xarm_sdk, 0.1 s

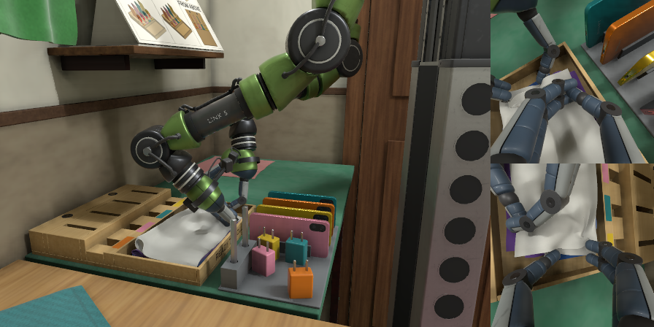R 420 87 37, 50 31 -81, 87 -18 46, 38, tips 0 -27 145, 12 28 147, -12 28 147. L 373 153 30, -34 -62 -71, -69 68 -26, 0, tips 0 -1 141, 12 -1 145, -12 0 145. Base. Camera 251 915 350, 11 -96 -25, -99 -11 -1
right.set_servo_cartesian([419.6, 87.3, 36.8, 150.1, -21.1, 89.7])
right.set_gripper_position(253)
right.move_thumb(0.0, -26.8, 144.9)
right.move_index(11.5, 27.7, 146.9)
right.move_middle(-11.5, 28.0, 147.0)
left.set_servo_cartesian([372.6, 153.2, 29.9, -160.3, -41.0, -147.7])
left.set_gripper_position(0)
left.move_thumb(0.0, -0.7, 141.1)
left.move_index(11.5, -1.3, 144.7)
left.move_middle(-11.5, -0.1, 144.8)
base.move(0.0, 0.0, 0.0)

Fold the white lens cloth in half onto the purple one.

right.set_servo_cartesian([416.7, 87.6, 34.2, 150.3, -21.0, 89.7])
right.set_gripper_position(321)
right.move_thumb(0.0, -36.8, 146.0)
right.move_index(11.5, 27.8, 146.8)
right.move_middle(-11.5, 28.1, 146.9)
left.set_servo_cartesian([371.8, 152.7, 28.7, -160.3, -41.1, -147.7])
left.move_thumb(0.0, -17.5, 130.7)
left.move_index(11.5, 14.5, 136.3)
left.move_middle(-11.5, 16.0, 135.8)
